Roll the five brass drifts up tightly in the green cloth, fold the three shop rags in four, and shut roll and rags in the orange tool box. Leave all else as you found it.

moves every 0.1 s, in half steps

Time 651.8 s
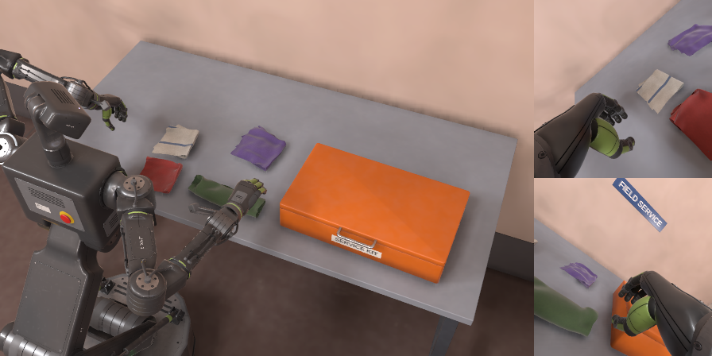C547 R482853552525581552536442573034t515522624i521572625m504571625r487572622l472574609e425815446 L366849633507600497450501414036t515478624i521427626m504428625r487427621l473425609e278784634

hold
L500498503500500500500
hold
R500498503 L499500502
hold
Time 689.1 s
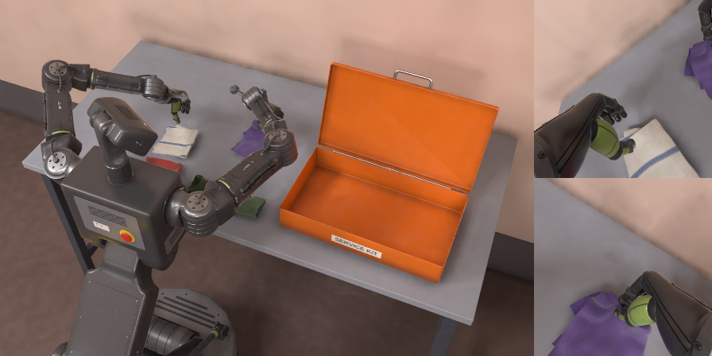C547 R493877654490599494563511577001t514536625i520550626m504552626r487547622l472549609e505814565 L416865659505600498464500407042t515482624i521424626m504425625r487424621l473422609e332794623

R492480487501498498500
R488466482501496498500
R486460478501496498500
R486458475501496498500
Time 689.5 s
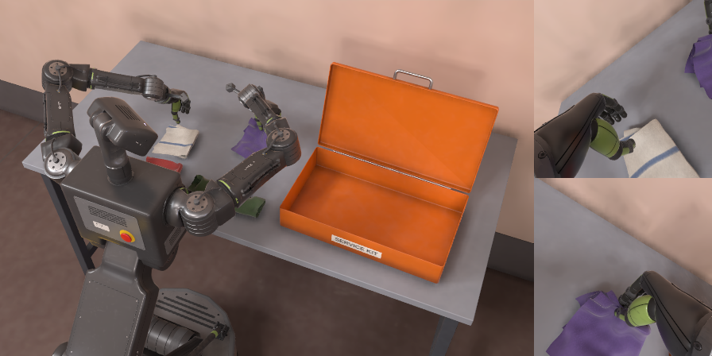C547 R490871651492600495561509579001t514536625i520550626m504552626r487547622l472549609e507810563 L416865659505600498464500407042t515482624i521424626m504425625r487424621l473422609e332794623

R484458474501496498500e510474485
R484456474501496498500e510470482
R484456474501494498500
R488458472501494498500
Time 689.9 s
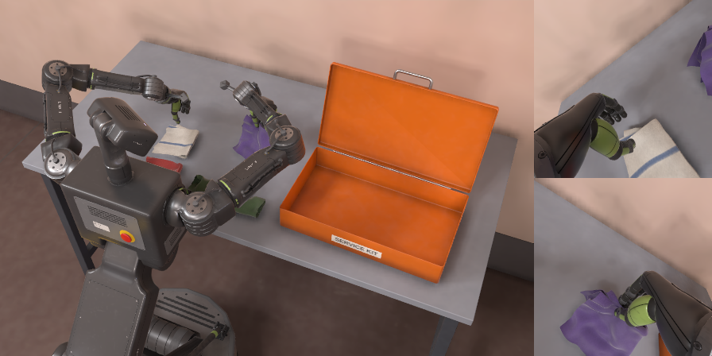C547 R487862646493600496558507581001t514536625i520550626m504552626r487547622l472549609e510805559 L416865659505600498464500407042t515482624i521424626m504425625r487424621l473422609e332794623

R490458473503494500500
R490458473503492500500
R488458472504490498500
R488458472504490498500
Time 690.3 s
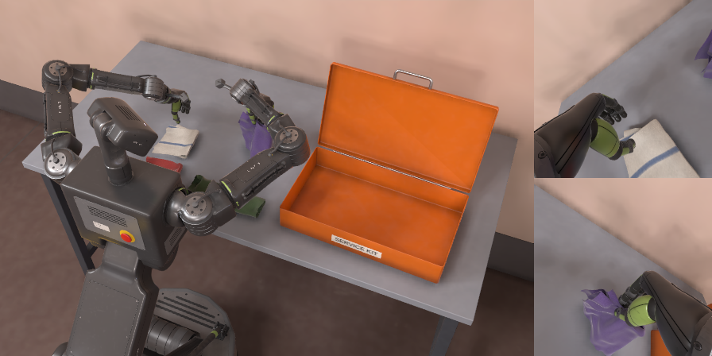C547 R484853640495600499553504585000t514536625i520550626m504552626r487547622l472549609e513801554 L416865659505600498464500407042t515482624i521424626m504425625r487424621l473422609e332794623

R488458472501492498500
R490456473501492498500
R488458475504490498500e508478479
R490464476504492498500
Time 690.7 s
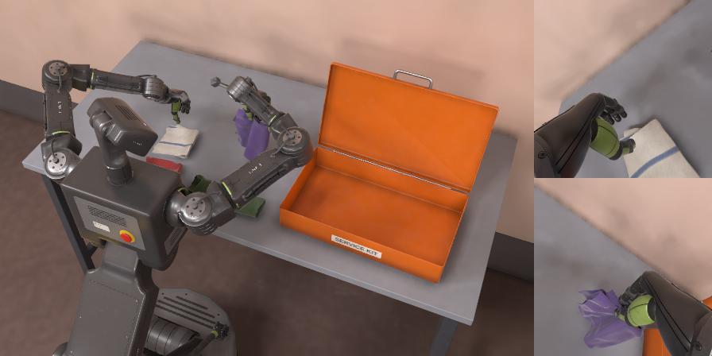C547 R482844635496600501547501588000t514536625i520550626m504552626r487547622l472549609e515797549 L416865659505600498464500407042t515482624i521424626m504425625r487424621l473422609e332794623

R491470479501494498500
R493476483500494500500
R496482488
R497488493
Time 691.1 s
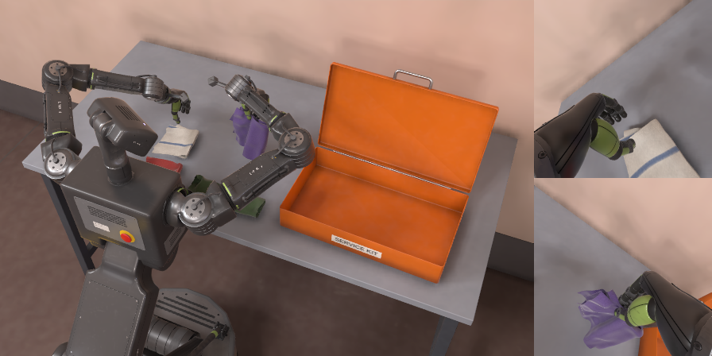C547 R481840632497600501544501590000t514536625i520550626m504552626r487547622l472549609e516794546 L416865659505600498464500407042t515482624i521424626m504425625r487424621l473422609e332794624

hold
hold
R500498497501500498500
hold
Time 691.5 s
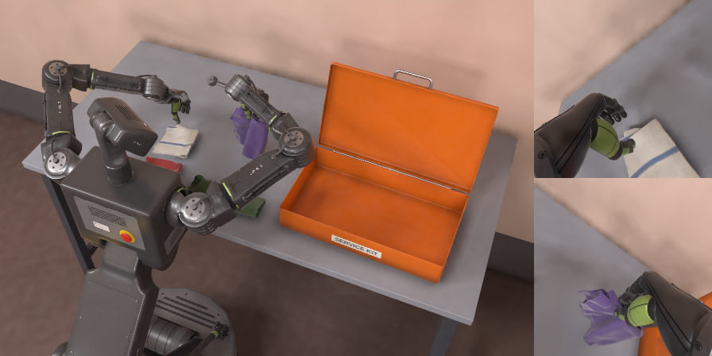C547 R481839632497600501544500590000t514536625i520551626m504552626r487547622l472549609e516794546 L416865659505600498464500407042t515482624i521424626m504425625r487424621l473422609e332794624

hold
hold
R498498499
hold
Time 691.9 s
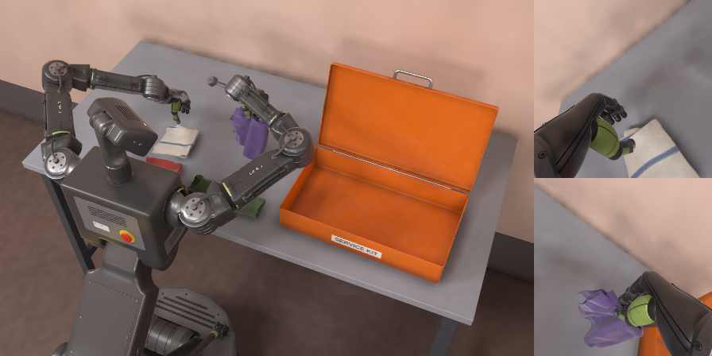C547 R481839632497600501544500590000t514536625i520551626m504552626r487547622l472549609e516794546 L416865659505600498464500407042t515482624i521424626m504425625r487424621l473422609e332794624

hold
hold
hold
hold
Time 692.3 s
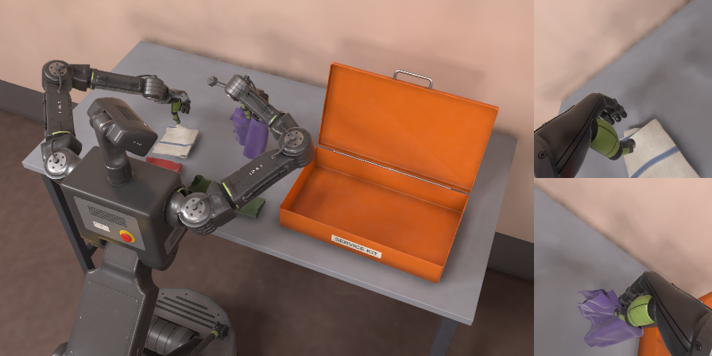C547 R481839632497600501544500590000t514536625i520551626m504552626r487547622l472549609e516794546 L416865659505600498464500407042t515482624i521424626m504425625r487424621l473422609e332794623

hold
hold
hold
hold
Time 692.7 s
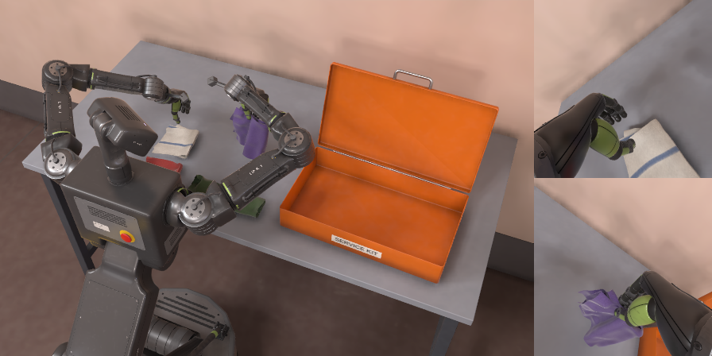C547 R481840632497600501544500590000t514536625i520551626m504552626r487547622l472549609e516794546 L416865659505600498464500407042t515482624i521424626m504425625r487424621l473422609e332794623

hold
L500506500t500495500i500505500m500505500r500504500l500505500
L500514503497504500500
L501524506494506501500t500498500i500501500m500499500r500504500
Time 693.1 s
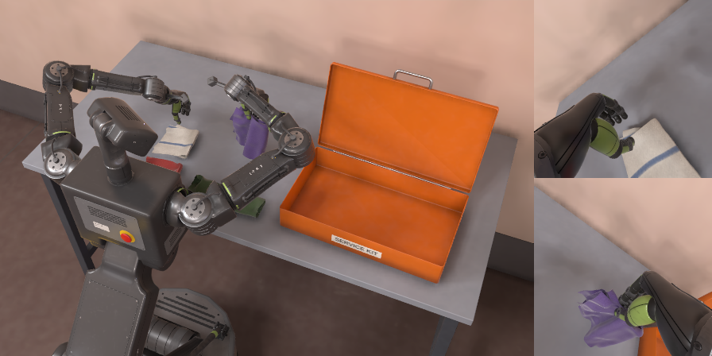C547 R481839632497600501544500590000t514536625i520551626m504552626r487547622l472549609e516794546 L416867660504600497462498407034t515478624i521429626m504429625r487427621l472427609e332795624

L501530508493508503500t500494499i500503499m500501500
L500534507493510503500t500501500i500501500m500500501
L501532506493510503500t500495499i500505499m500503499
L501532506495508504500t501490498i500507499m500504499
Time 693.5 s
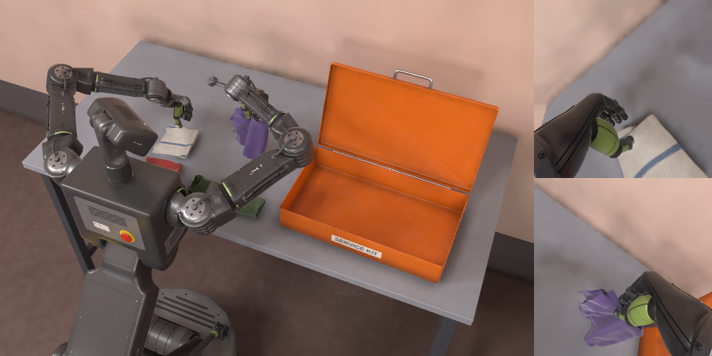C547 R481840632497600501544500590000t514536625i520551626m504552626r487547622l472549609e516794546 L416874661502600492457493410031t515476624i521430625m504429625r487429621l473427609e334799625

L502534504496508502500t500501501i500499501m500501500
L500534503497506500500t500504501i500497501
L500534500e511514505
L500528500500500500500
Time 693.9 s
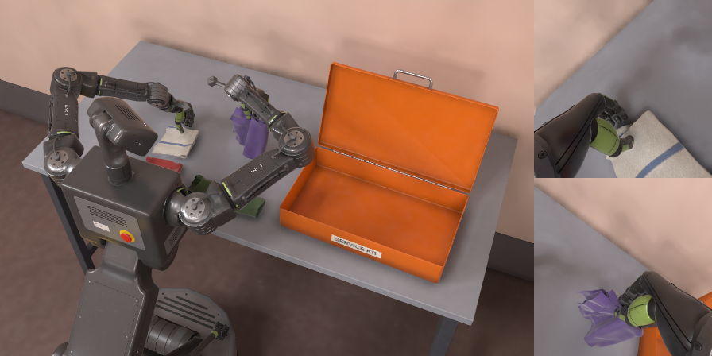C547 R481839632497600501544500590000t514536625i520551626m504552626r487547622l472549609e516794546 L417881662500599489453490412031t515476624i521430626m504430625r487429621l473427609e336803627

L501524498
L500518500
L500512500
hold
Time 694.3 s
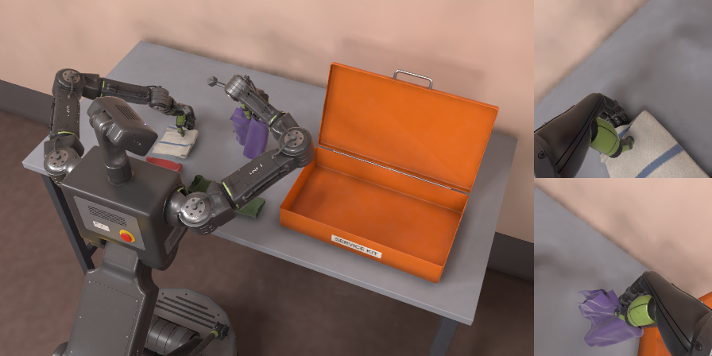C547 R481839632497600501544500590000t514536625i520551626m504552626r487547622l472549609e516794546 L417885663500599489453491412031t515477624i521431625m504431625r487429621l473427609e337805627

Li500499500
hold
Lm500498501
hold
Li500498500
Lm500497501
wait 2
Lt500495500i500504500m500503501r500504500l500505500
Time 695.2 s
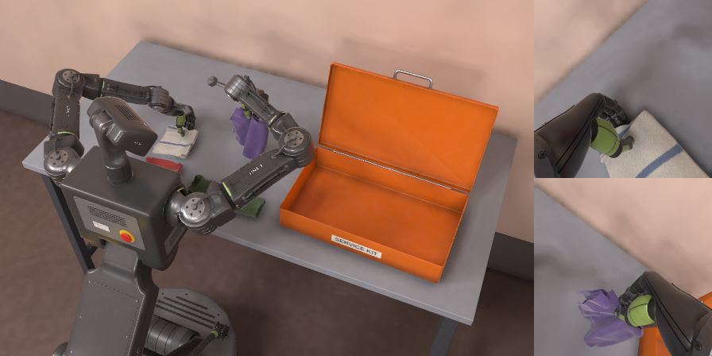C547 R481839632497600501544500590000t514536625i520551626m504552626r487547622l472549609e516794546 L417886663500599489453491412031t515476624i521430625m504431625r487429621l473427609e337805627

hold
Li500504500m500504500r500504500l500505500
Lt500496500i500504500m500505500r500504500l500505500
Lt500496500i500504500r500504500l500505500
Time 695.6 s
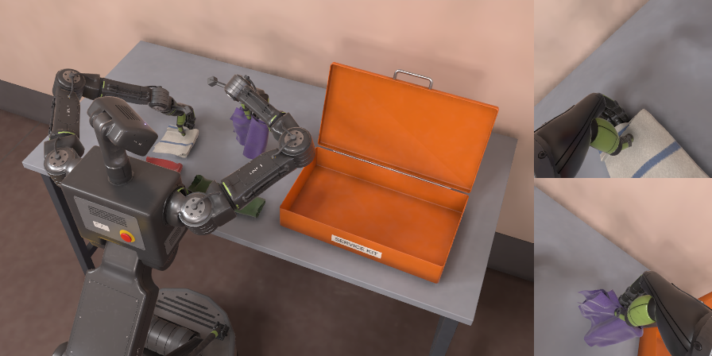C547 R481840632497600501544500590000t514536625i520551626m504552626r487547622l472549609e516794546 L417886663500599489453491412022t515472624i521434625m504435625r487433621l472433609e337805627

Lt500496500i500504500m500504500r500504500l500505500
Lt500496500i500504500m500504500r500504500l500505500
Lt500495500i500504500m500504500r500504500l500505500
Lt500495500i500505500m500504500r500504500l500505500
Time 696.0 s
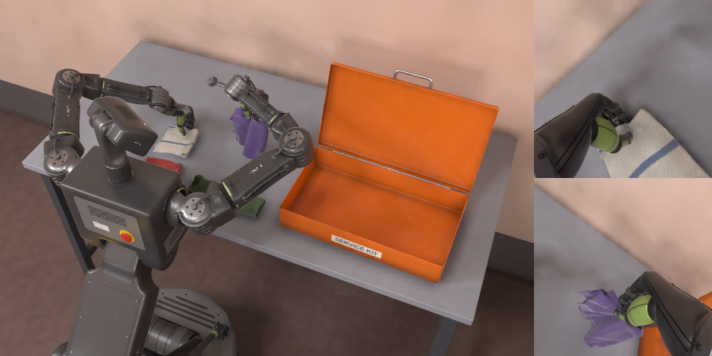C547 R481839632497600501544500590000t514536625i520551626m504552626r487547622l472549609e516794546 L417886663500599489453491412014t515469625i521439625m504441625r487439621l472440609e337805627

L498502499t500494499i500505500m500504500r500504500l500505500
Lt500493499i500505500m500504500r500504500l500505500
Lt500493499i500505500m500504500r500504500l500505500
Lt500498500i500506500m500505500r500505500l500505500
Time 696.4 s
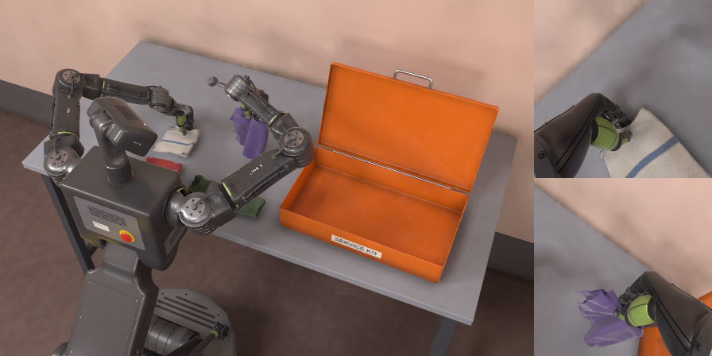C547 R481839632497600501544500590000t514536625i520551626m504552626r487547622l472549609e516794546 L417886663500599489453490412006t515466625i521444626m504445625r487443621l472446609e337805627

Li500507499m500505500r500505500l501505500
Li500508499m500505500r500505500
Li500507498m500506499r500505500
Lt500493498i499503499m500502499r500505500l500501500
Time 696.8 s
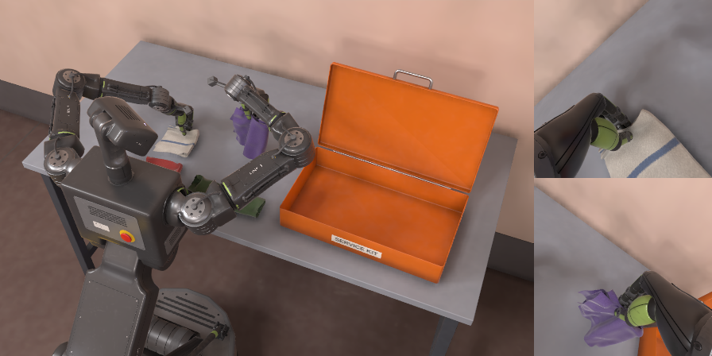C547 R481840632497600501544500590000t514536625i520551626m504552626r487547622l472549609e516794546 L417886663500599489453491412004t515468626i522448626m504449626r487449622l473451609e337805627

Lt501484496i499507498m500503498
Lt502477492i498511496m501505497
Lt502475491i498513495
Lm501507497
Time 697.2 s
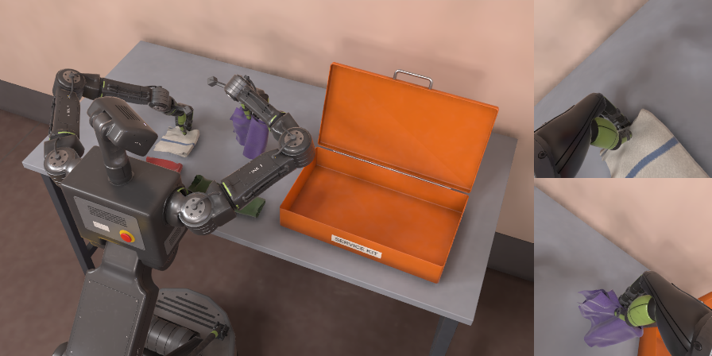C547 R481839632497600501544500590000t514536625i520551626m504552626r487547622l472549609e516794546 L417886663500599489453491412001t515465625i520449626m505449626r487452622l472451609e337805627

hold
Li500513495
hold
hold
hold
hold
hold
hold
L498502496
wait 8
L498498496
L496492495
L496482495
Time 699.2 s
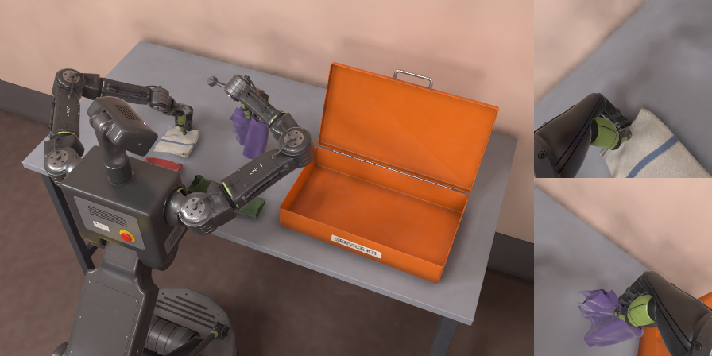C547 R481840632497600501544500590000t514536625i520551626m504552626r487547622l472549609e516794546 L417885662500599489453490412001t515464625i521448626m505449626r487452622l472451609e337805627

L496474495
L497470493
L497472493
L498474496
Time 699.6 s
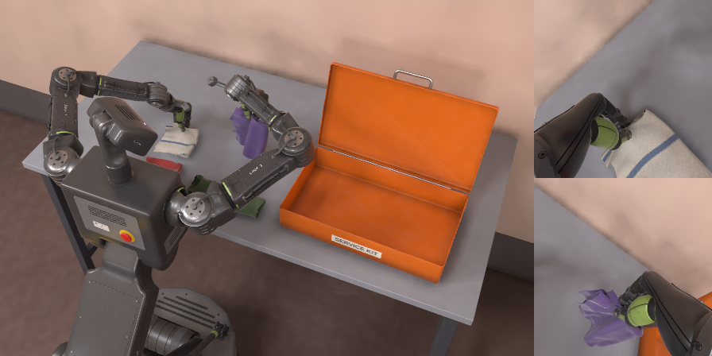C547 R481839632497600501544500590000t514536625i520551626m504552626r487547622l472549609e516794546 L416880661500599489453491412001t515464625i521448626m505449626r487453622l472451609e335803626

L498478496
L498484496
L498488496
hold
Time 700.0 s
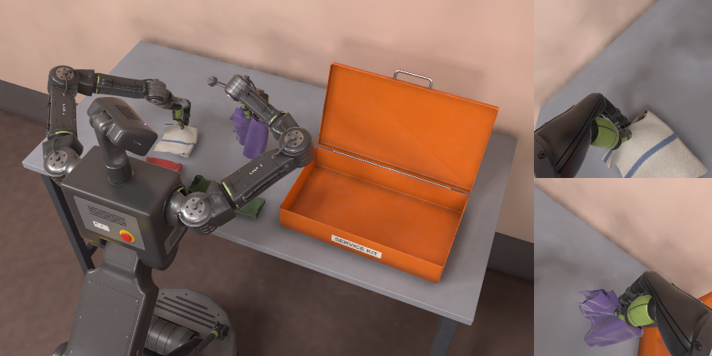C547 R481839632497600501544500590000t514536625i520551626m504552626r487547622l472549609e516794546 L416877661500599489453490412001t515464625i521448626m505449626r487453622l472451609e334801626

hold
hold
L500496497
R497496493 L496488492e500488497
R495492487500498500500 L495476487
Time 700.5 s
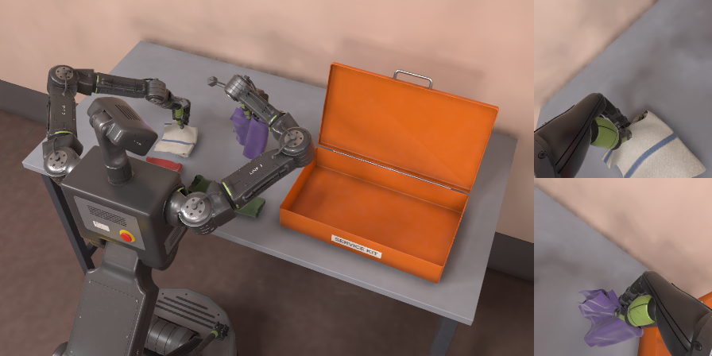C547 R481839631497600501544500590000t514536625i520551626m504552626r487547622l472549609e516794546 L416876660500599489453490412001t515464625i521448626m505449626r487453622l472451609e334800625

R492486480 L492464480501498498500
R488484475 L490454473
R487484474 L486450471503498500500
R485484472500498500500 L486450471
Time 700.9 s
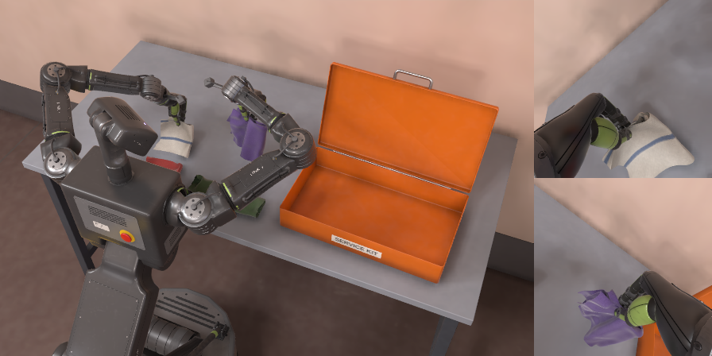C547 R479837627497600501543500590000t514536625i520551626m504552626r487547622l472549609e517793544 L414867656501600490454492411000t515464625i521448626m505449626r487453622l472451609e329796623

R485484472 L488452472503500500500
R486484471 L490452473503498500500e483474486
R485484470500498500500 L491450471503498500500e484470484
R483482468 L489450470503500500500
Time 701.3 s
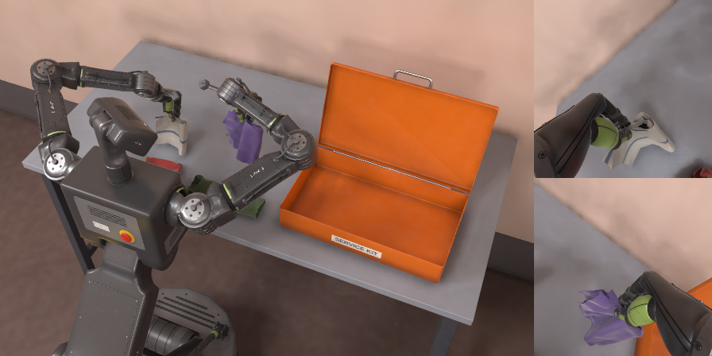C547 R475834621497600502542500591000t514536625i520551626m504552626r487547622l472549609e518791541 L412857650502600493455494411000t515464625i521448626m505449626r487453622l472451609e325790620

R481482467501500498500 L489452470503500500500
R480484466500498497500 L492452470504498501500
R481484467500498497500e498482489 L493452468506498499500
R481484467 L493450468
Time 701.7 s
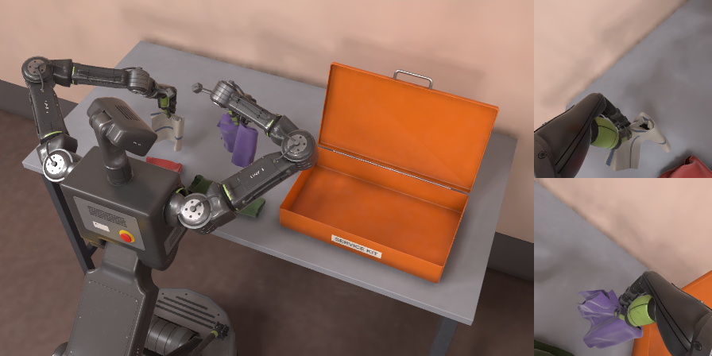C547 R472831615498600502541499591000t514536625i520551626m504552626r487547622l472549609e518788538 L410848644502600496456497410000t515464625i521448626m505449626r487453622l472451609e322786617

R481484467 L493452468503500500500
R480484469501498498500 L493452468504500501500
R482486470 L494452467506498499500
R484486471503500500500 L496454468e495472482
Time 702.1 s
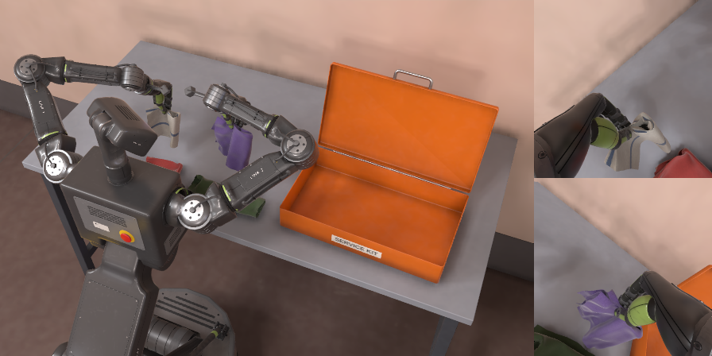C547 R467827608499600503540498591000t514536625i520551626m504552626r487547622l472549609e518786536 L408836637504600500457501410000t515464625i521448626m505449626r487453622l472451609e319781614

R484488471 L497454466504498501500
R484488471501500498500 L497454466504498501500
R484490474501500498500 L497460469503500500500
R488492479 L498466474503500500500
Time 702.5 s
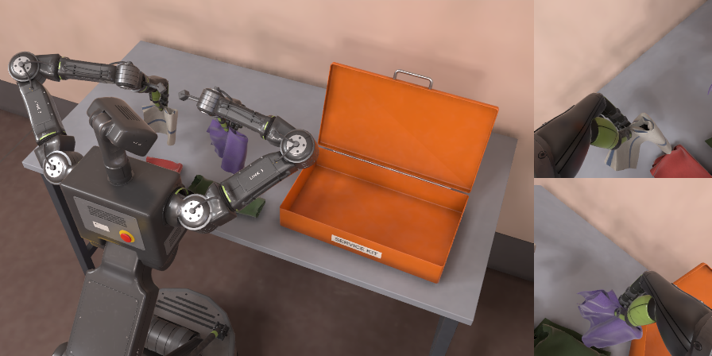C547 R464825602500600505541496591000t514536625i520551626m504552626r487547622l472549609e517784535 L408827630504600503458504410000t515464625i521448626m505449626r487453622l472451609e318776610

R490494486501500498500 L499474480
R494494488 L502480484
R496496492 L500488490
hold
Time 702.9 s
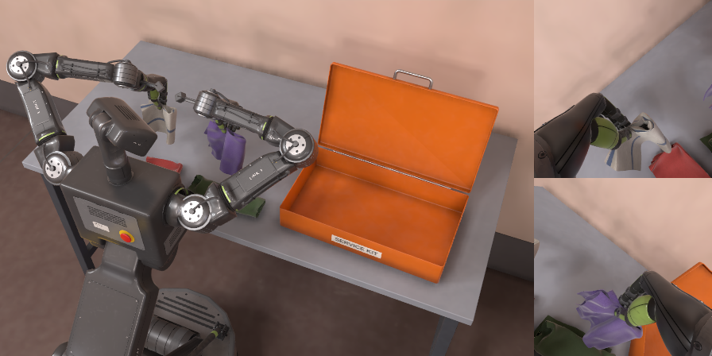C547 R463825600501600505541495591000t514536625i520551626m504552626r487547622l472549609e517783535 L408823627504600503458505410000t515464625i521448626m505449626r487453622l472451609e319774609

hold
hold
hold
hold
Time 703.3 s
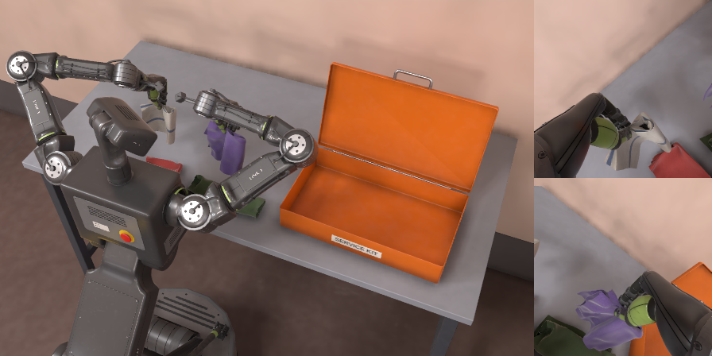C547 R463825600501600505541495591000t514536625i520551626m504552626r487547622l472549609e517783535 L408823627504600503458505410000t515464625i521448626m505449626r487453622l472451609e319774609

R500498497502500501500
hold
hold
B500498500
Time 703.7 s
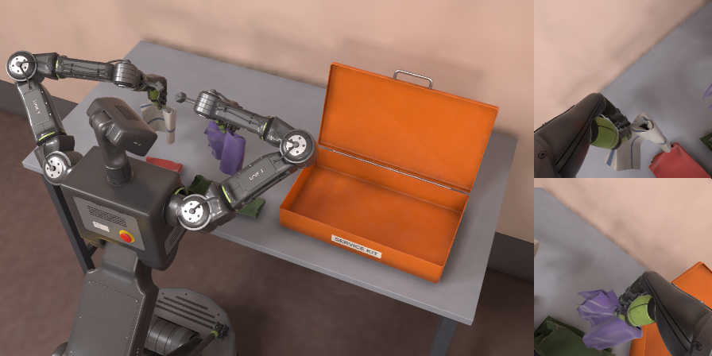C547 R463825600500600506541495591000t514536625i520551626m504552626r487547622l472549609e517783534 L408823627504600503458505410000t515464625i521448626m505449626r487453622l472451609e319774609

B500493500
R500498497 B499487500
L505498496502500501500 B499481500
B499475500
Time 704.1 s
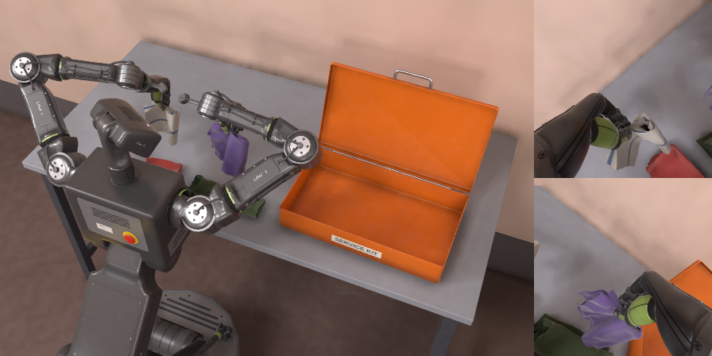C547 R465825599501600505541495591000t514536625i520551626m504552626r487547622l472549609e522783532 L411823626504600503458505410000t515464625i521448626m505449626r487453622l472451609e323774606

B498469500
B498464501
B498459501
B498454500
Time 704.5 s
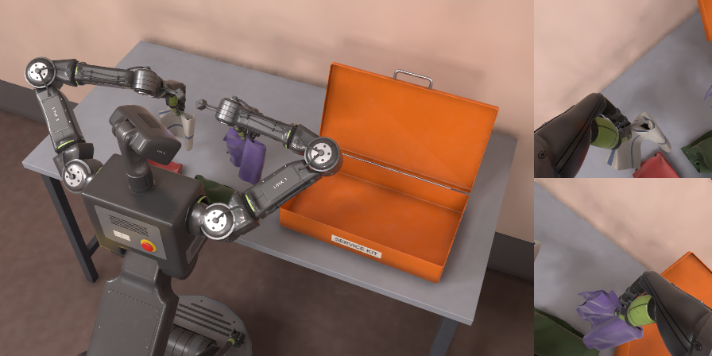C547 R480825591500600506541495591000t514536625i520551626m504552626r487547622l472549609e536783526 L426823619504600504458505409000t515464625i521448626m505449626r487453622l472451609e337774600

B497449500
B497445500
B497441501
B497439501
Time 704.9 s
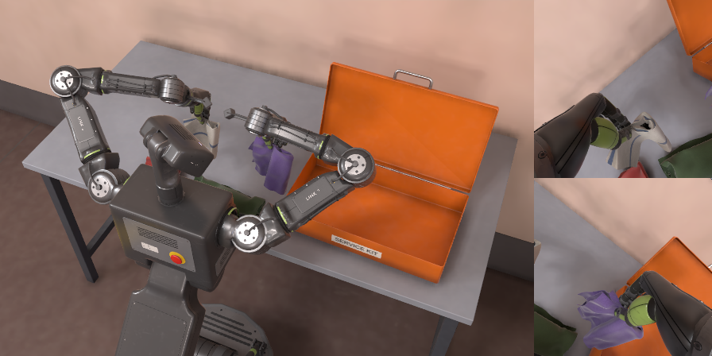C547 R502825581500600506541495591000t514536625i520551626m504552626r487547622l472549609e557783516 L447823608504600504458505409000t515464625i521448626m505449626r487453622l472451609e358774589

B496436500
B496434500
B496432501
B496431501
